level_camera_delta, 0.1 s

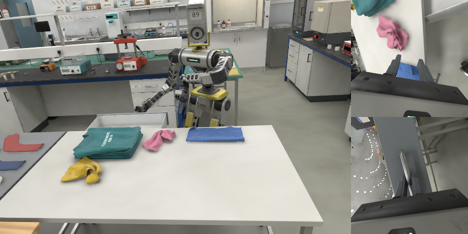R -419 859 1894, -50 14 -85, 6 99 12, 13. L -35 652 1486, -28 82 -50, 41 57 71, 45. Base. Camera 1571, -4 42 91, 100 8 0

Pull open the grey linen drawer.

R501495512498502497487 L501499500500500500500 B500500500
